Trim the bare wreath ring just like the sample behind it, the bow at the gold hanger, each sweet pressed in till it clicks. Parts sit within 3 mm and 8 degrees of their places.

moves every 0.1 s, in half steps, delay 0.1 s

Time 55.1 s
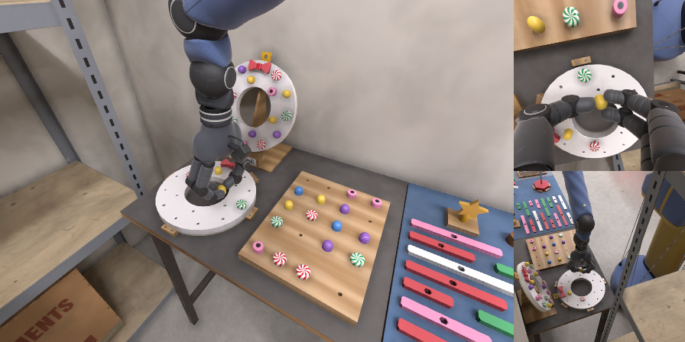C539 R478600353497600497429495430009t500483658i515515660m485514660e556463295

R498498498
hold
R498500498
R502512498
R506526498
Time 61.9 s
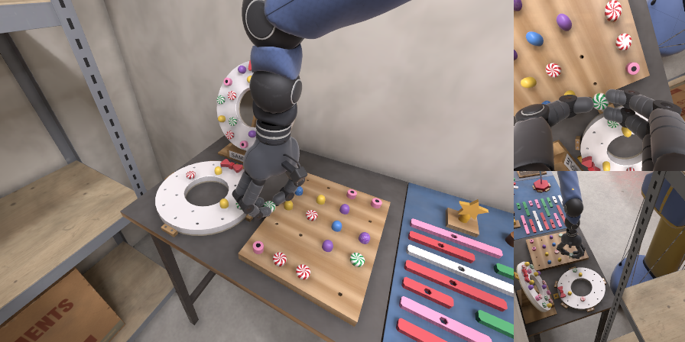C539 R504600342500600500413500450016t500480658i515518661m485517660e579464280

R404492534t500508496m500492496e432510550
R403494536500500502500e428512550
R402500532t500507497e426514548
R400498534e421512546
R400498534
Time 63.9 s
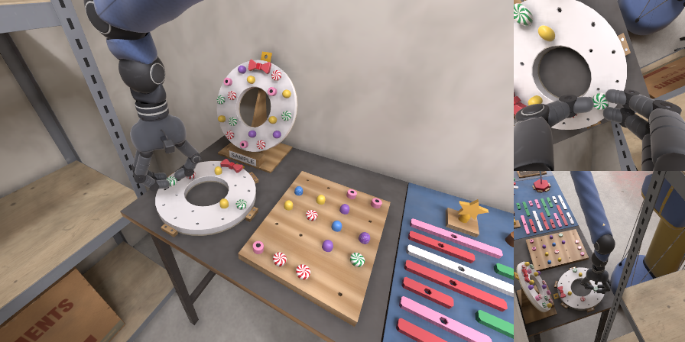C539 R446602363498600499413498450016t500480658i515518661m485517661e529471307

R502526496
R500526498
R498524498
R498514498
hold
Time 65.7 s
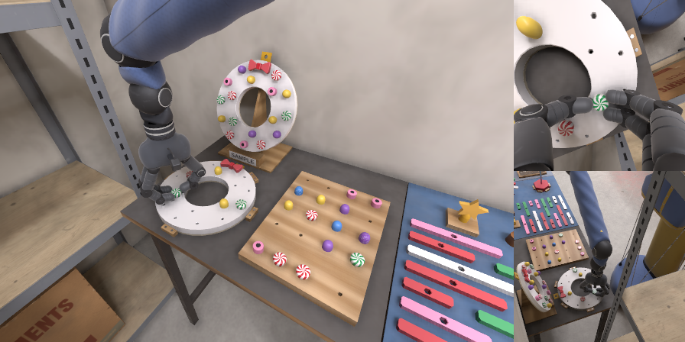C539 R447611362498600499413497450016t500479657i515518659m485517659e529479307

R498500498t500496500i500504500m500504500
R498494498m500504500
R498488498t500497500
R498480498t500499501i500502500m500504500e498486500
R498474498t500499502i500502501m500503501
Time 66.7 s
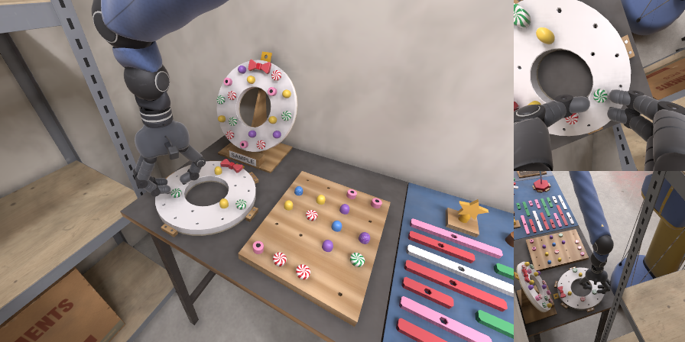C539 R448603362498600499413498450028t500474658i515524660m485524660e531472306

R577484482e564480475
R595490478500500498500
R602494476
R606498476
R606498476
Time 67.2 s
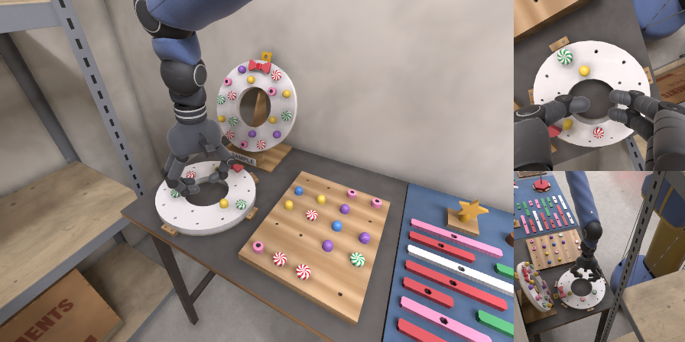C539 R469600357499600499413498450028t500474658i515524660m485525660e549468299

R604498476e575490456
R604498476e574486452
R606498476502500498500e572490450
R606498476e570494448
R606498476e568496446
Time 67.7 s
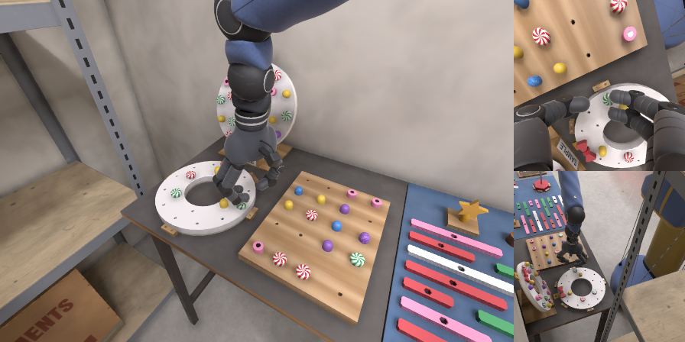C539 R499600351499600500413499450028t500474658i515524660m485525660e571464286

R602498476e564498447
R593500479e554498452
R581502482
R561504485
R539504491500500498500
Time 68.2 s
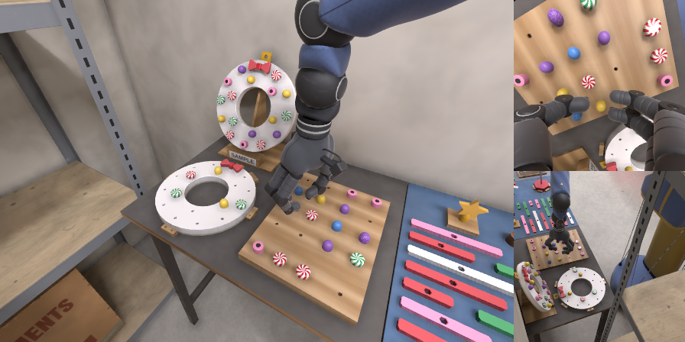C539 R525601345499600500413499450028t500474658i515524660m485525660e588463271

R518502495
hold
hold
hold
R498514500
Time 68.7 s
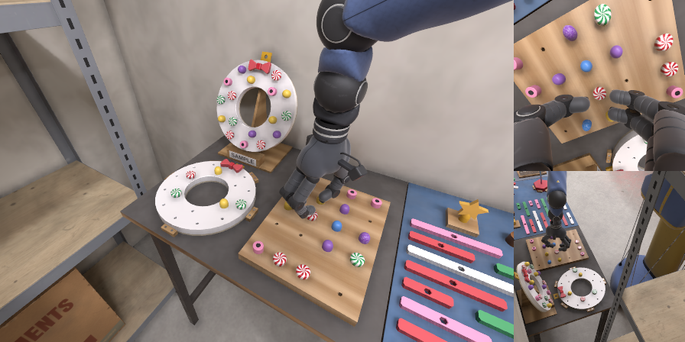C539 R531601344499600500413499450028t500474658i515524660m485525660e591463268

R498532502
R498538502
R498532500
R498522498e496518506
R496514498e494508506
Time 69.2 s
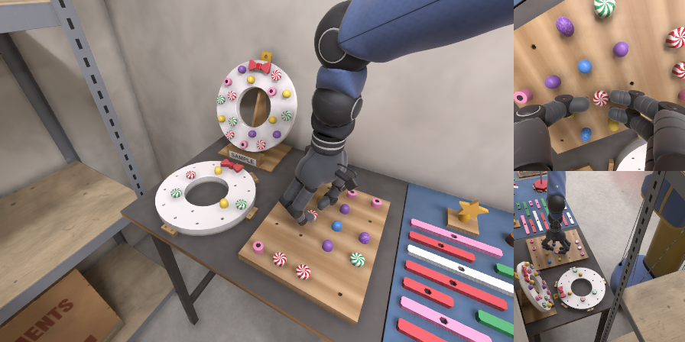C539 R531609344499600500413499450028t500474658i515524660m485525660e590468270

R496504500e496506504
hold
hold
R498498498t500504500i500496500m500496500
Rt500505500i500495500m500495500
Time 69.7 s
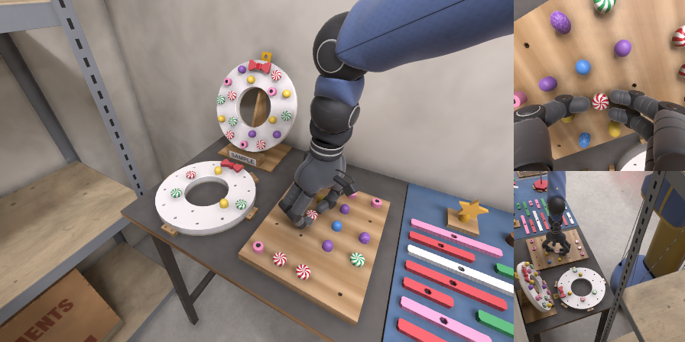C539 R531611344500600500413500450028t500474658i515524660m485525660e589469271

Ri500495500m500495500
Rt500503500i500495500m500495500
Rt500502500i500495500m500495500
Rt500500499i500498499m500498499
R498496500t500501498
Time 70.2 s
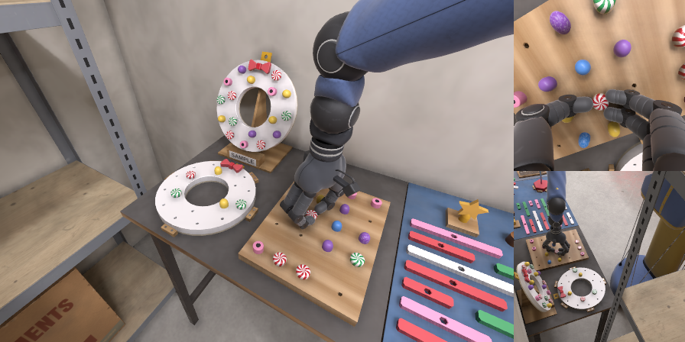C539 R531611344499600500413500450017t500479659i515518660m485518660e589469271

R498490500t500504498i500496498m500497498
R498480498t500505499
R498468498t500505499m500496499
R496460500t500505498i500495498
R487458509t500506498i500494498m500494498
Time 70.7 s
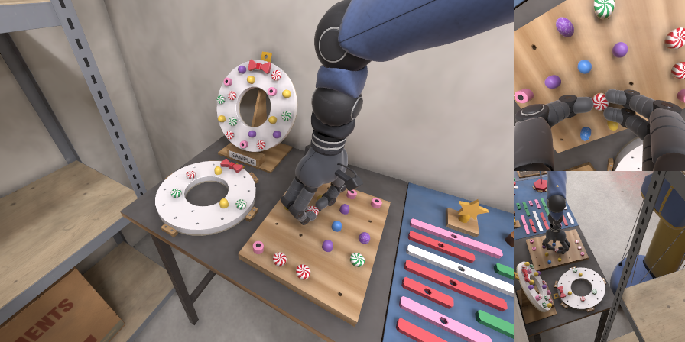C539 R531606344499600500413500450016t500480658i515518660m485518660e590467270

R474460520t500506497i500493497
R457468534498498500500m500494497
R442476547498496500500t500507496i500493496e449492546
R432486556500496500500t500508496m500493497e438500555
R425492562500496500500i500492496e432506558
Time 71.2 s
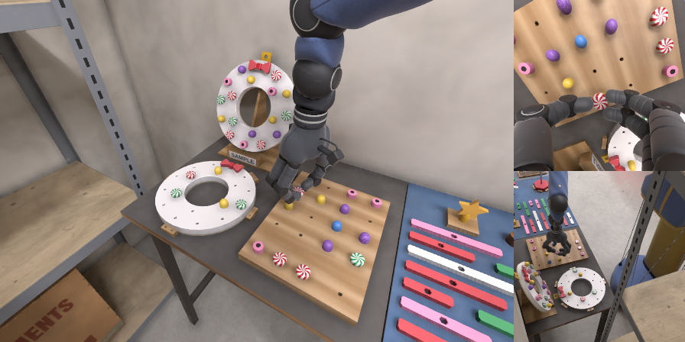C539 R521598353499600499414499449016t500480658i515518660m485517660e583462276

R423496562500496500500e428514558
R423496564500496500500i500493496m500494497e424514556
R423496564502496500500t500507496e426518552
R423496562502496500500e422516550
R430500556500496500500e425514544
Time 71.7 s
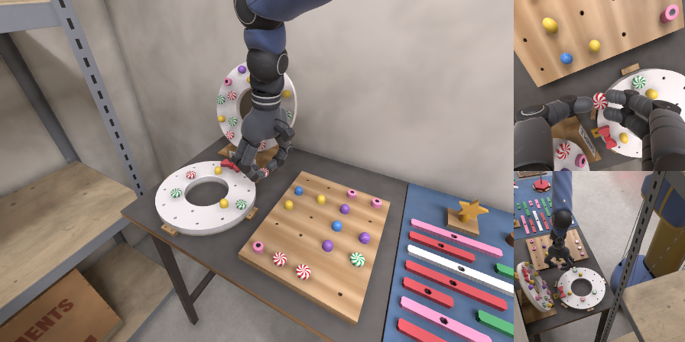C539 R501598370499600499416498446015t500480659i515518660m485517660e563464291

R440504547500496500500i500493497
R455504536
R470504524502498502500
R485502511
hold
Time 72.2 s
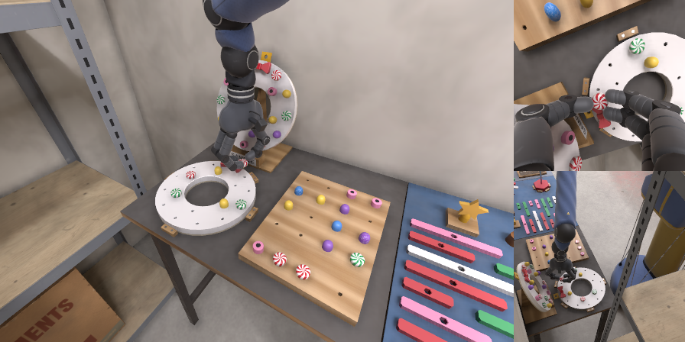C539 R489600381498600498418497443015t500480659i515518661m485517660e548467300

hold
Rt500506497
R498500500
R500512498m500495497
R504526496
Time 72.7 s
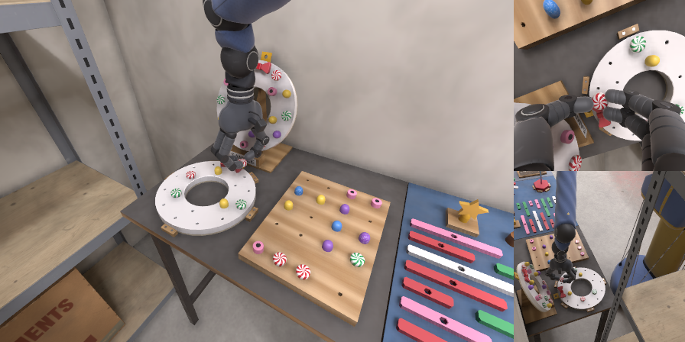C539 R489600381498600499418497443015t500480659i515518661m485517660e548468300

R504530496
R502526498
R500524500
R498522500
R496514498
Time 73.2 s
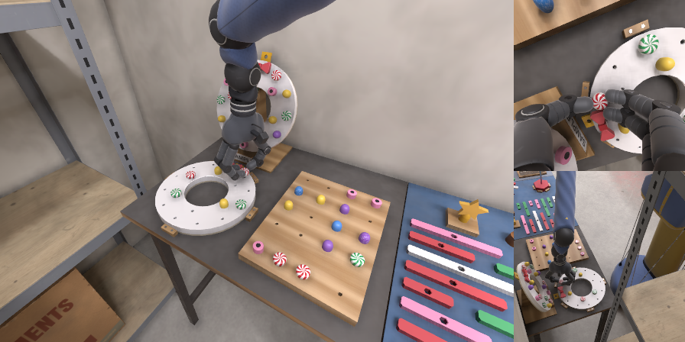C539 R490608380498600499418497443015t500479659i515518661m485517660e548473300

hold
hold
hold
hold
R498506498
R498514498
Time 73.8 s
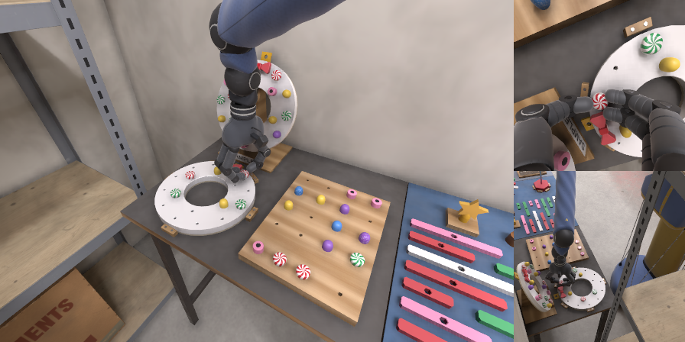C539 R490609380498600499418498443015t500479659i515517661m485517660e548474300

R498522498
R498528498t500508497i500492496m500493497
R498526498t500511495i500490495m500491496
Rt500514494i500487494m500488495
R498524498t500516493i500485494m500486494
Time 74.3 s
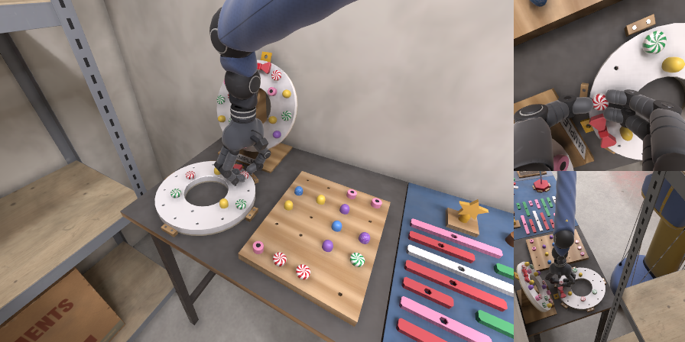C539 R490611380498600499418498443016t500479656i515518659m485518659e547476301

R498524498i500485493
R498522498t500513495i500488495m500489495
R498514498t500504499i500496499m500496499e492506503
R498506498t500499500i500501500m500501500
R498504498t500497500i500502500m500502500
R498502498t500496500i500504500m500504500
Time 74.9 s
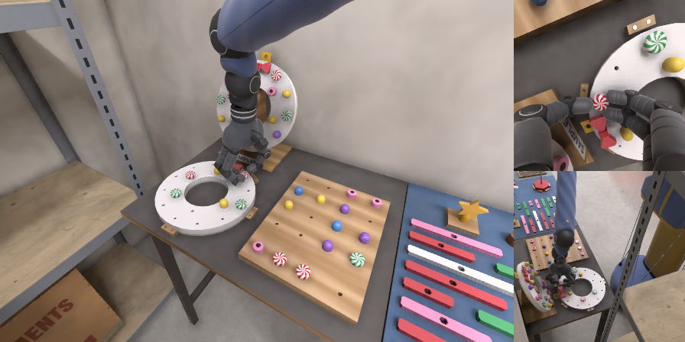C539 R490611381498600499418497443017t500479656i515519659m485518659e547475301

R498496496t500496500
R498488496t500498500m500503500
R498480498t500499501i500503500m500503500
R498472500t500499502m500502501
R498466500i500502501m500502501
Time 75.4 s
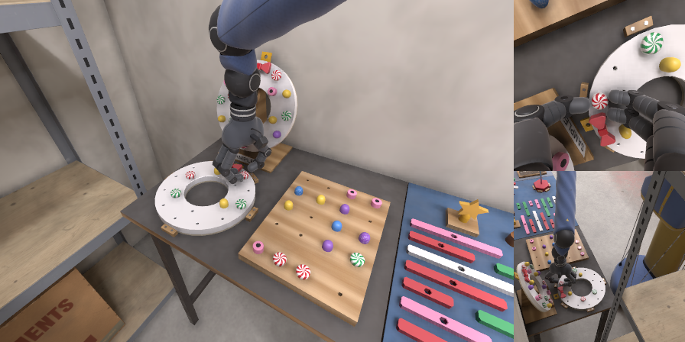C539 R490609380498600499418497443026t500475656i515523659m485523659e547474300

R500466498t500501502
R511468491500504498500t500503500i500499500m500499500
R525472484500508498500t500502501i500497500m500498500
R544478476500510500500t500502499i500497499m500498499
R560484469500514500500t500505498i500496498m500496498e554494474
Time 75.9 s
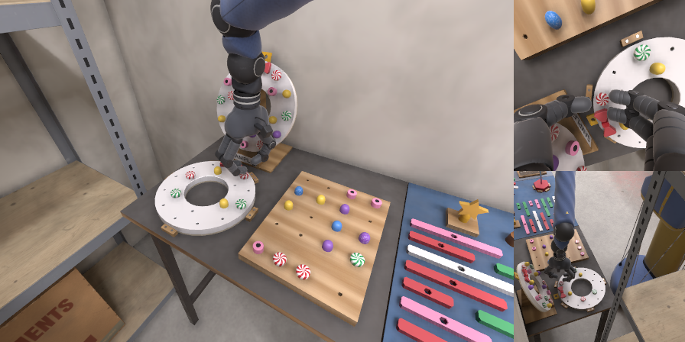C539 R494601378498600500416498446024t500476658i515523660m485523660e551469298

R575492464500516500500t500500499i500499500m500499500e562492467
R581496459500514500500t500501500i500498500m500498500
R585500455500514498500t500497502i500501501m500501501
R585494457500516498500m500501501
R583496457498516500500
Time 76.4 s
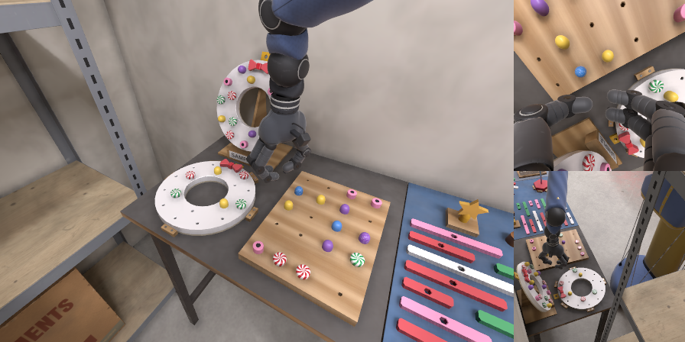C539 R515600368499600500409499458021t500477658i515521659m485521659e569466287

R583498457498514500500e560502453
R575502462500514498500e551500458
R564504467500514498500e543504462
R546506474500512498500e530510474
R533506483500510498500e521512482
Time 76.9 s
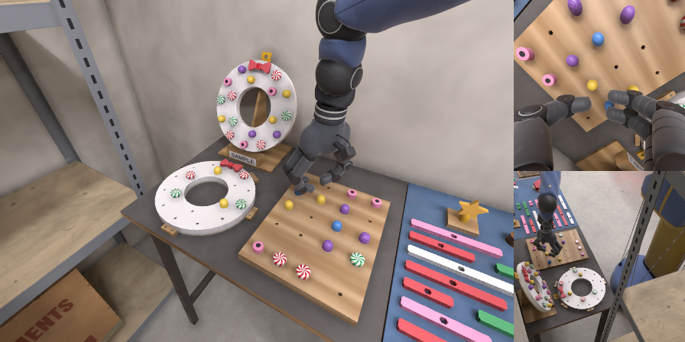C539 R535601358499600500404499471023t500476659i515522660m485522660e585466275

R513504491e506506496
Re498504502
hold
hold
R500514500
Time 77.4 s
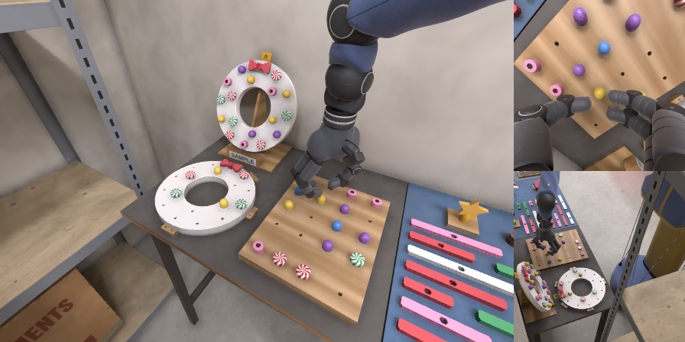C539 R538602356500600500403500474023t500476659i515522660m485522660e588466272

R502530500
R500536498
R498530500
R496522498500502500500
R496514498
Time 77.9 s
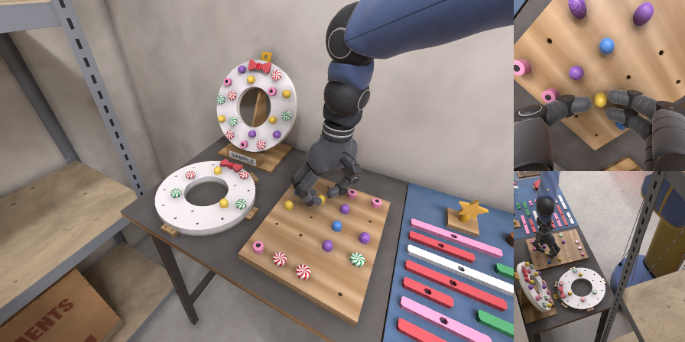C539 R539610356500600500403500474023t500476659i515522660m485522660e587471273

R498506500
hold
hold
Rt500505500i500496500m500496500
Rt500506500m500495500
Ri500495500m500495500
